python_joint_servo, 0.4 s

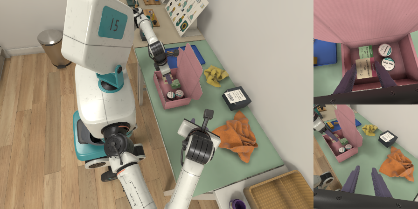R joints 108 81 -58 123 -62 86 8, 374 -245 249, 48 47 -74, 70 -71 0, 38. L joints 107 41 -84 129 -92 95 87, 404 132 87, 39 0 -92, -1 -100 -1, 55. Torso joints 193. Base. Camera 75 -427 844, 23 45 -86, 95 -30 10
right.servo_j([1.882, 1.420, -1.005, 2.149, -1.074, 1.507, 0.146])
right.gripper.move(0.038)
left.servo_j([1.864, 0.717, -1.459, 2.258, -1.602, 1.658, 1.526])
left.gripper.move(0.055)
torso.move(0.193)
base.move(0.000, 0.000, 0.000)

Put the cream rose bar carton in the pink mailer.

right.servo_j([1.882, 1.421, -1.005, 2.149, -1.073, 1.506, 0.144])
left.servo_j([1.762, 0.716, -1.561, 2.316, -1.768, 1.578, 1.585])
left.gripper.move(0.046)
